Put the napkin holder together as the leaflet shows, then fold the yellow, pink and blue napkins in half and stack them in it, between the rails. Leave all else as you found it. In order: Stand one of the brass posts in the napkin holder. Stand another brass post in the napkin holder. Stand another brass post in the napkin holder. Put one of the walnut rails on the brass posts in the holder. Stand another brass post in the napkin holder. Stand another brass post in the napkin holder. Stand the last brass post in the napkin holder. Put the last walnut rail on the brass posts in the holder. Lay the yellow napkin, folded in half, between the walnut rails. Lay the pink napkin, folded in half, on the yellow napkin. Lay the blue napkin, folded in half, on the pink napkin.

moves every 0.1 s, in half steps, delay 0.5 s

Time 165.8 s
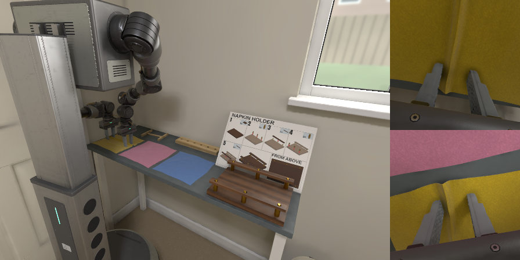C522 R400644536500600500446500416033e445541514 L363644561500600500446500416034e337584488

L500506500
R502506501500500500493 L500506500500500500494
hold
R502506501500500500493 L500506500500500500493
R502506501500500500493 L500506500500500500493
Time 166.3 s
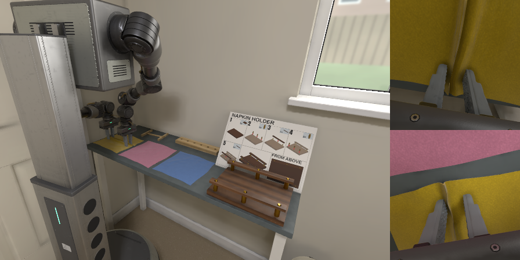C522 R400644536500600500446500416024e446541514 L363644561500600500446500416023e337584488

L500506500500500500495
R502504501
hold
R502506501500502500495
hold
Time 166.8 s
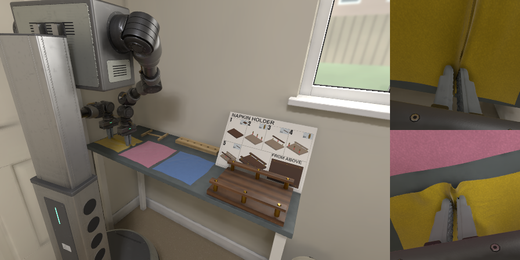C522 R400644536500600500446500416005e446541514 L363644561500600500446500416005e337584488

hold
hold
hold
hold
hold
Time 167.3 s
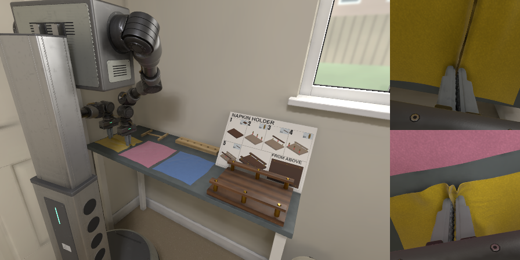C522 R400644536500600500446500416005e446541514 L363644561500600500446500416002e337584488

R504502502 L500502500
R505498503 L502498501501500498500
R507490503 L505490503
R507480503 L506482505503500497500
R509472504 L508474506506500496500
R511468505 L509468504508500497500
R513466506 L511464505509500495500
R512462508 L510462507507500494500
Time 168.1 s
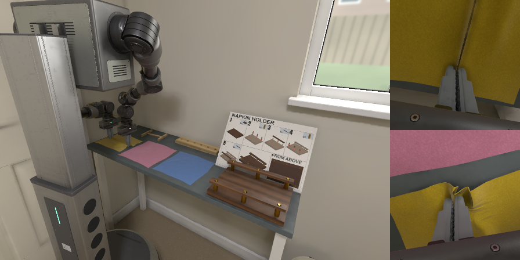C522 R401643537500600500446500416002e447540514 L363643561501600501446501416002e338584487

R512460508 L511462510507500494500
R515460507 L514460509509500495500
R515462507 L514462509509500495500
R514462509 L514462509510500493500
R516464508 L515464511509500495500
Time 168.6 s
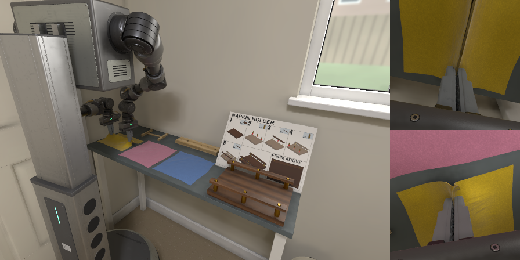C522 R403635538500600500446500416002e452536517 L366635562505600507446508416002e339584485

R519464511 L517464510509500495500
R521466512 L518464513509500495500
R523466513 L523466513507500494500
R525468514e521470512 L525468514507500494500
R526470514 L526470516509500495500
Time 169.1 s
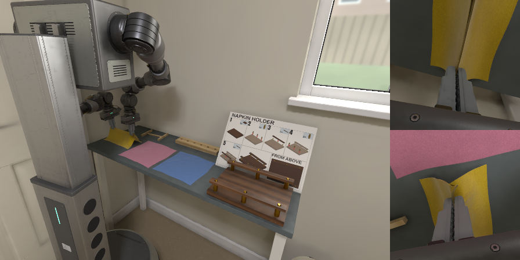C522 R406626540500600500446500416002e457532520 L369627564509599513447516417002e341584484

R528472515 L526472516509500495500
R528472515e520472509 L526474516507500494500
R528474515e516462512 L527474517507500494500
R530474516e517464510 L527474517509500495500
R530474516 L527474517508500497500
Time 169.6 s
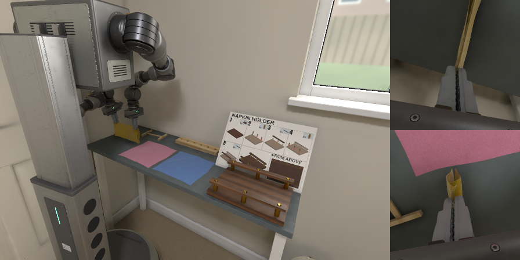C522 R412618544500600500446500416002e463526522 L374618568513597520448524418002e344584485

R530474516 L527474517506500496500
R530474516 L529474518507500494500
R530474516 L527474517507500494500
R528476515 L526474514509500495500
R526476514 L525476514508500497500
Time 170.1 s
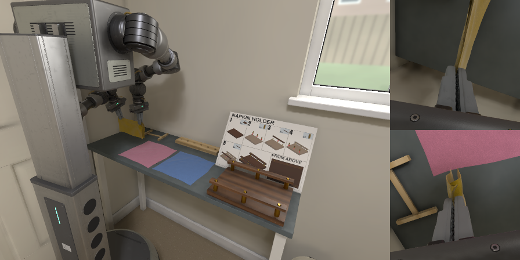C522 R419611548500600500446500416002e468517524 L381611572517595526449532420002e346584488

R521480512 L518480513506500496500
R515484509 L516484512
R512490508e503482503 L512490508503500497500
R509492504e503480503 L509492504
R504496502
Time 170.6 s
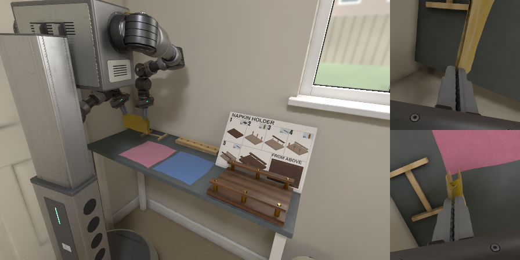C522 R426605552500600500446500416002e474512525 L388605576521592532450538422002e348583492

hold
hold
hold
hold
hold
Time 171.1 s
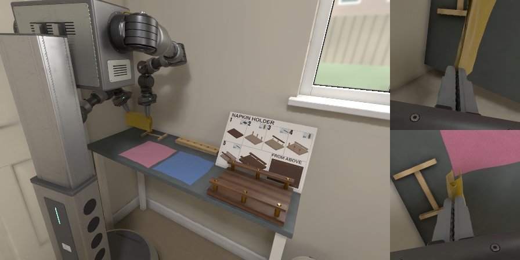C522 R429601554500600500446500416002e477508525 L392602578523591535451542424002e348582494

hold
hold
hold
hold
hold
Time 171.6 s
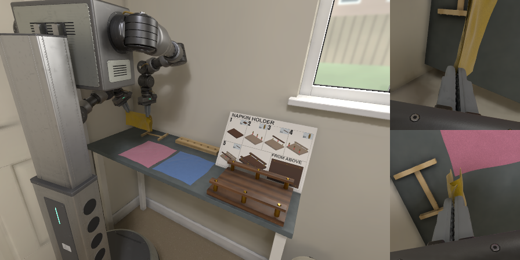C522 R429601554500600500446500416002e477508525 L392602578523591535451542424002e349582494

hold
hold
R499494493 L498496495503500499500
R495490487 L494490489505500498500
R491486481e501484503 L491486481508500497500
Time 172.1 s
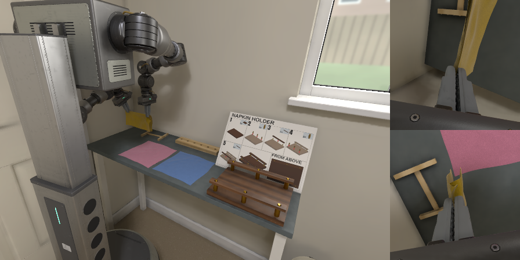C522 R429601554500600500446500416002e477508525 L392602578523591535451542424002e349582494

R489484477e495472506 L489484475509500495500
R488482474e495474506 L488482474509500495500
R488482474 L489482475507500494500
R490484478 L491484481506500496500
R492488483 L494488484506498496500e497502474
R496494489498498499500 L495492491e496502485
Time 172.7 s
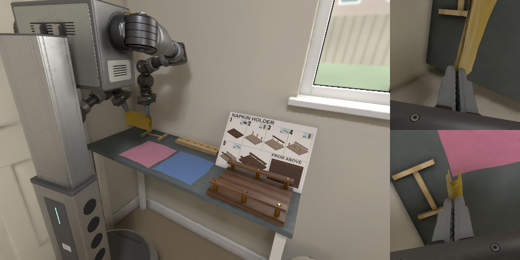C522 R429600552500600500446500416002e477506526 L391600576524590537451544425002e347583491

Le502500492
R500498500 L500498500
hold
hold
hold
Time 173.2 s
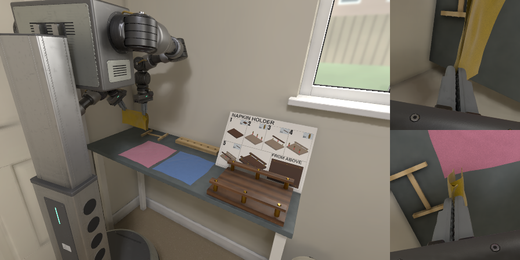C522 R426596546500600500446500416002e477502526 L388596570527586543453551428002e345584484

L500500500 B500500498
B499500493
B499500485
B499500478
B498500471
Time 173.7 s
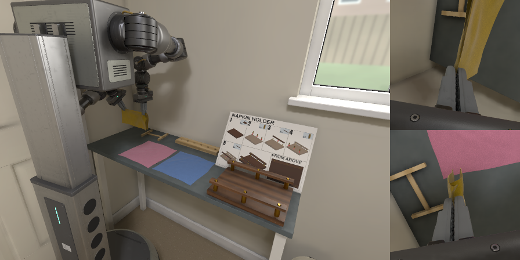C522 R426595546500600499446500416002e477502526 L388596570528586544454552428002e345584483

R503500499 L503500499 B497500465
B497500459
L501498498 B497500453
L502498501500502500500 B496500448
R502500499502502501500 B496500442
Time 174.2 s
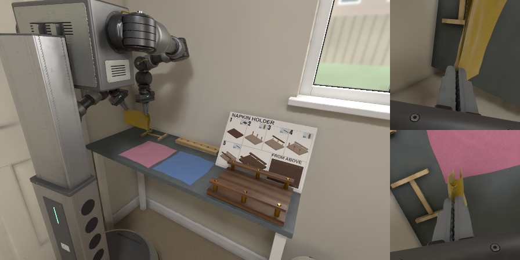C522 R430595544500600499443500418002e480502523 L394596570530586542451552430002e347584484

L502500499 B496500437
B495500431
B495500428
B494500424
B494500421
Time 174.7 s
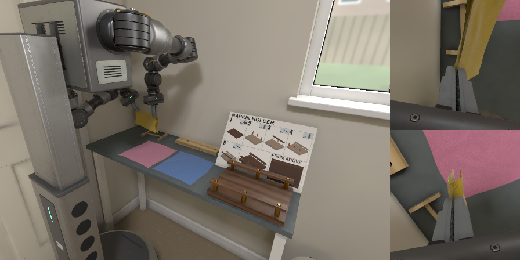C522 R447596533500600500429500430002e493502502 L416596565537586536438552440002e356584489

B494500417
B494501414
B494501411
B494501411
B494501409
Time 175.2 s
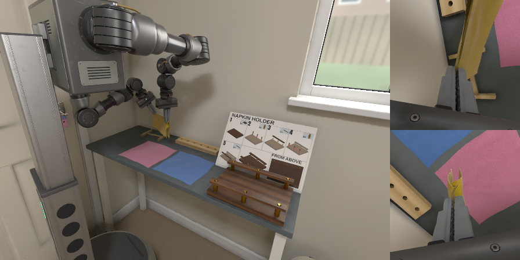C522 R466596514500600500414500449002e503502478 L443596553544586526426551456002e365584493

B493501408
B493501409
L499498498 B493501411
B494501410
B494501412
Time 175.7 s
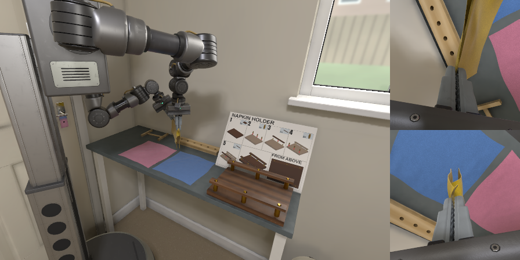C522 R484596485500600500403500477002e507502439 L474596528550586512416551481002e381584495

L500500500 B494501415
B494501418
B495501421
B495501423
B495501427
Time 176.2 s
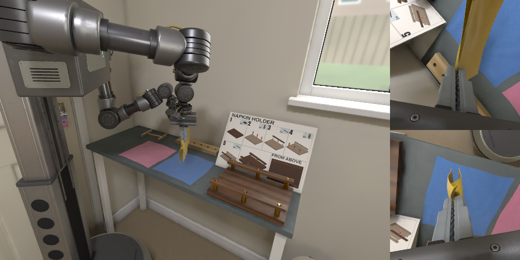C522 R491595449500600500400500510002e499502398 L496595494551586495415552508002e397584492

B495500431
L499500502 B495500436
B496500441
B496500446
B497500452
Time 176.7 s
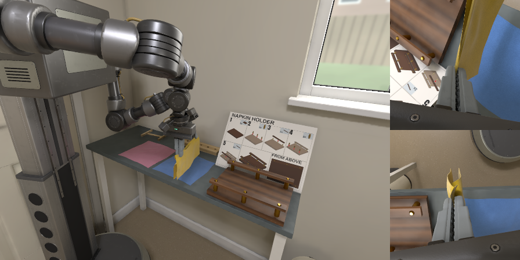C522 R488595418500600500407500537002e481502366 L505596459548586481421551532002e410584485

B497500458
B498500465
R501500503 L501500503 B498500471
B499500477
B499500484
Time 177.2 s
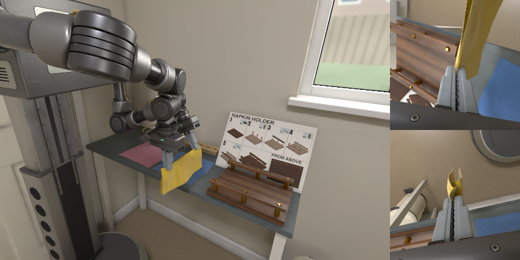C522 R480595395500600500417500556002e461502345 L505596432543586471429552548002e418584478

L499500502 B499500491
B501500497
B508500500
B519500501
R504502499499500502500 B530500501
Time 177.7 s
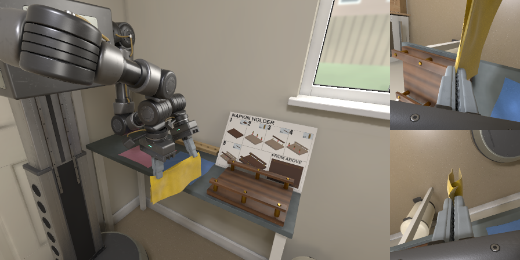C522 R474595384500600500424500565002e448502336 L503596418539586466435552556002e422584472

B540500500
B548500499
B556500499
B562500499
B566500500
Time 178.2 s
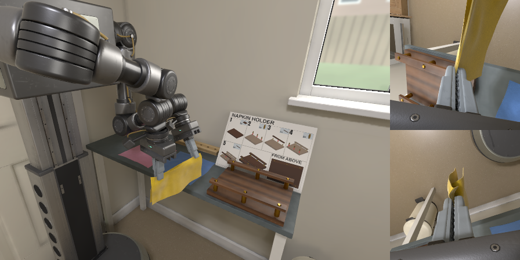C522 R477595382501600500424501566002e450502334 L506595416539585466436552556002e425584470

B571500500
B572500500
B572500500
B570500500
B567500500
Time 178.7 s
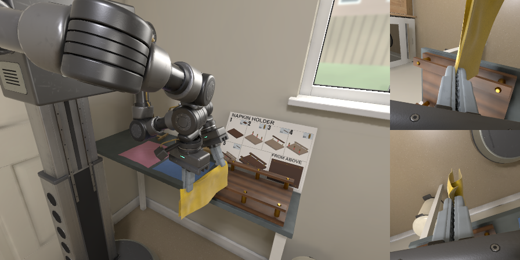C522 R502595369500600500424500566002e472502323 L531596403539586466436552556002e447584458

B562500500
B555500500
B548500500
B539500500
L497496503 B530500500
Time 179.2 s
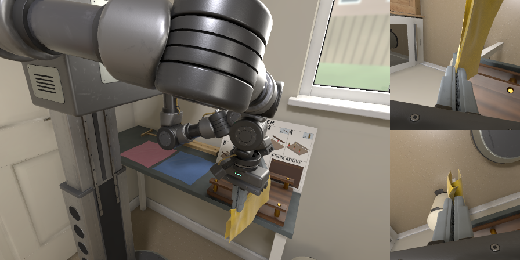C522 R535596351499600500424500566002e505502305 L564596385539586466435551556002e480584441

B520500500
B509500501
B502500505
B500500512
B500500523
